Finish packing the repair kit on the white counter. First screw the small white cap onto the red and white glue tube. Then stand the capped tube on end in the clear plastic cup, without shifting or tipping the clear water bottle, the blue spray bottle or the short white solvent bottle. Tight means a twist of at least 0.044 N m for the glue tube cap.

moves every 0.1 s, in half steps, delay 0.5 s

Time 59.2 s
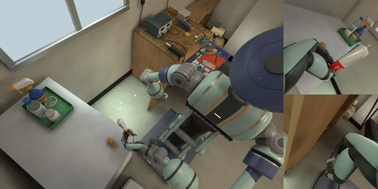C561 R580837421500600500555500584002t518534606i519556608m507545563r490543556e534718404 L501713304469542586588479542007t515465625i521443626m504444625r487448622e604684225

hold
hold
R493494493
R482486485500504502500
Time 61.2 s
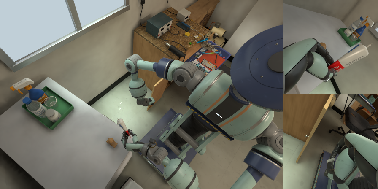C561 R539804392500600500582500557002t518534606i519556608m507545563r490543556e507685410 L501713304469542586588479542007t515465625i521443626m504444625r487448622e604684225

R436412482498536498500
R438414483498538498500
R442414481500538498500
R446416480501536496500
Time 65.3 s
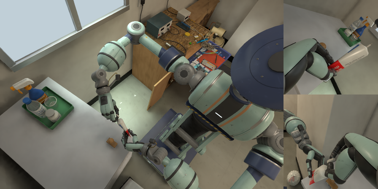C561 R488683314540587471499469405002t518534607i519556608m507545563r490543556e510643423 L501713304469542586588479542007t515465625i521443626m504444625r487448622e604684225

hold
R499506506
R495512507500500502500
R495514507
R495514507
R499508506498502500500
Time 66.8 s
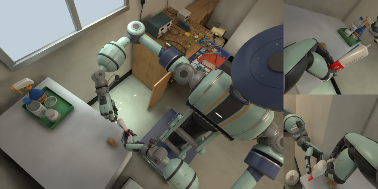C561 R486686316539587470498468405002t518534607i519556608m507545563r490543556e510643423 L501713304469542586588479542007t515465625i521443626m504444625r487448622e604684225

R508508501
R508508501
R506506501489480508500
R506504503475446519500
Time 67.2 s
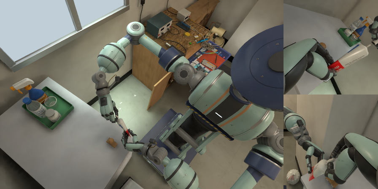C561 R487688315539587471499469405002t518534607i519556608m507545563r490543556e509644423 L501713304469542586588479542007t515465625i521443626m504444625r487448622e604684225

R506502503468424526500
R504502501464420527500
R506502501463418529500 L503496505500500500500
R508502503463416529500
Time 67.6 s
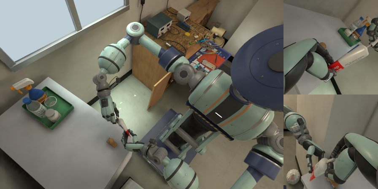C561 R488690314539587471505466406002t518534607i519556608m507545563r490543556e508645422 L501713304469542585588479542007t515465625i521443626m504444625r488447622e604684225

R510502503466418527500
R508504503466418527500
R502500502507518495500 L502498502
R502498500
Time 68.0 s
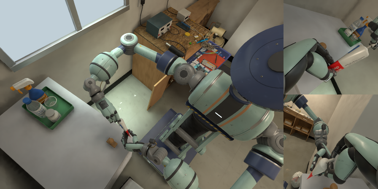C561 R488690314538587470561452437002t518534607i519556608m507545563r490543556e499658410 L501713304469542585588479542007t515465625i521443626m504444625r488447622e604684225

hold
R505500505500500500500
R500500500 L504502499
Lt503482494m500501500r500503499
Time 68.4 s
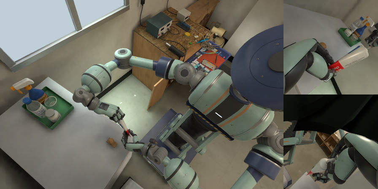C561 R489690313539587471582453467002t518534606i519556608m507545563r490543556e496665401 L501713303469542586588479542007t514465625i521443626m504444625r488447622e605684225

R502498502498500500500
R505496507492504501500
R505496509486506500500
R505498507482508499500
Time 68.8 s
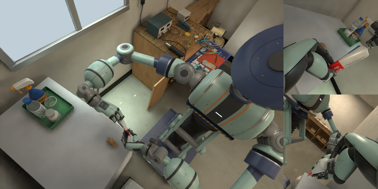C561 R489690314539587471577452458002t518534606i519556608m507545563r490543556e497663403 L501712304469542585588479542007t515465625i521443626m504444625r488447622e604684225

R504500503484508500500
R504500503
R506502503496500499500
hold
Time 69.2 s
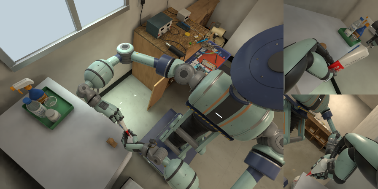C561 R489689314538586465576450459002t518534606i519556608m507545563r490543556e498662405 L501712304469542585588479542007t515465625i521443626m504444625r488447622e605684225

R504502503
R504504503
R506504501
R506502501
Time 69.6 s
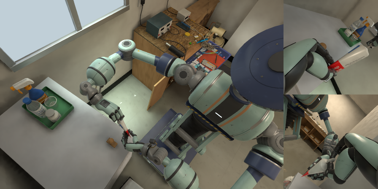C561 R489689314537583458574446460002t518534606i519556608m507545563r490543556e499661408 L501713303469542585588479542007t515465625i521443626m504444625r488447622e605684225

R506502503
R504504503
R504504503
R506504503
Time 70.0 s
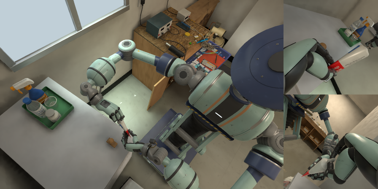C561 R490690313537582457574446461002t518534606i519556608m507545563r490543556e499661408 L501713303469542585588479542007t515465625i521443626m504444625r488447622e605684225

R506504503
R504498503 L504496503
hold
hold
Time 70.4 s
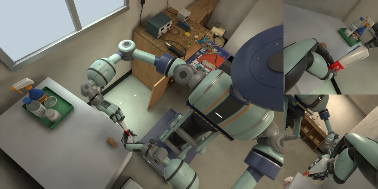C561 R490691313537582457574446461002t518534606i519556608m507545563r490543556e499662408 L501713303469542585588479542007t515465625i521443626m504444625r488447622e605684225

hold
hold
hold
R503500505507514497500t500507497i502492495
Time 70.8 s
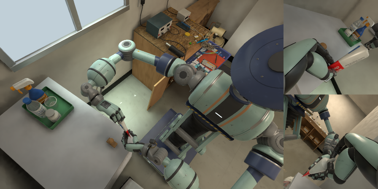C561 R490691313537582457574446461002t518534606i519556608m507545563r490543556e499662408 L501713303469542585588479542007t515465625i521443626m504444625r488447622e605684224

R501500504511526492500
R503500505512530488500 L503498505
R503500505512532488500
R504500503514530488500
R504502503516530488500
R502502502518530489500
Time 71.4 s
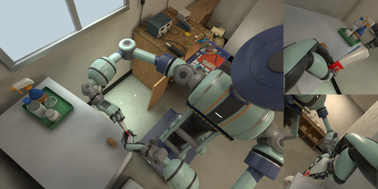C561 R490691313536583458569446451002t518534607i519556608m507545563r490543556e500659411 L501713303469542585588479542007t515465625i521443626m504444625r488447622e605683224

R503500505518530489500
R503500505516528488500
R503500505514528488500
R503502505516528486500
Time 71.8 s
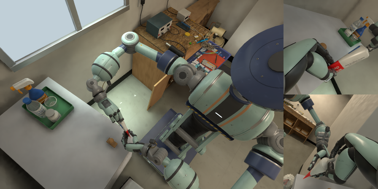C561 R490691313534585459550447431002t517534607i520556608m507545563r490543556e504652417 L501713303469542585588479542007t515465625i521443626m504444625r488447622e605683224

R503502505516528486500
R505502505516528486500 Lt504482494m501500500
R505500505516530486500
R505500505514530486500
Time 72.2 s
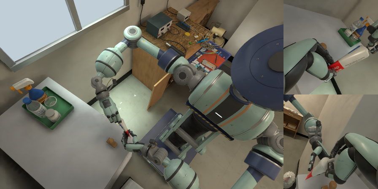C561 R489691313533587463528453416002t517534607i520556608m507545563r490543556e507646420 L501713303469542585588479542007t515465625i521443626m504444625r488447622e605683224

R505502505514528486500
R505502507514528486500
R503502507514526488500
R505500505509516493500
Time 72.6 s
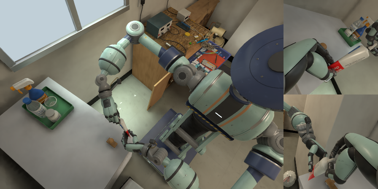C561 R489692314535587466504463407002t517534607i520556607m507545563r490543556e510641423 L501713303469542585588479542007t515465625i521443626m504443625r488447623e605683224

R505500505
hold
R505502507500498500500
R505502507502502498500t502509495i501491495
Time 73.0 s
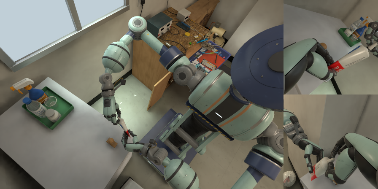C561 R489692314537587468480474406002t517534607i520556607m507545563r490543556e512636424 L501713303469542585588479542007t515465625i521443626m504443625r488447623e605683224

R505502507509520491500t502510495i501490495 Lt505482494m499501499r500504498
R507502509518540485500
R507502509523550481500
R507500507523554481500
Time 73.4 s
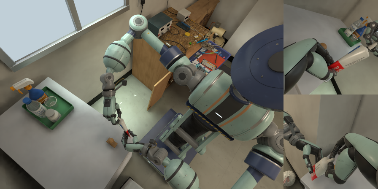C561 R489692314537587468477476406002t517534607i520556607m507545563r490543556e512635424 L501713303469542585588479542007t515465625i521443626m504443625r488447623e605683224

R505502505523554481500
R508502501525554479500e496364390
R508504499526556478500e503360357
R510504499525554479500e510372336
